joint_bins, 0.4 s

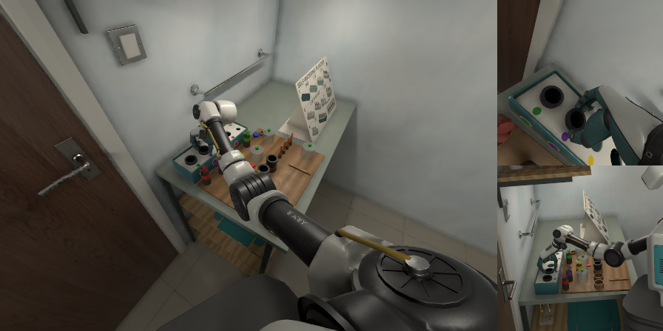R joints 55 -1 55 20 -76 -36, 689 -161 79, 2 -1 -100, 80 60 1, 44, tips 15 15 125, 24 74 126, 7 74 126, -10 43 56, -22 42 51. Torso joints 324. Base. Head -28 45. Camera 90 -41 623, 58 -33 -74, -47 -88 2

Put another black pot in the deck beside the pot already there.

127 129 147 126 112 136 163 128 122 128 128 136 128 128 136 128 128 126 132 127 127 130 128 128 128 128 128 128
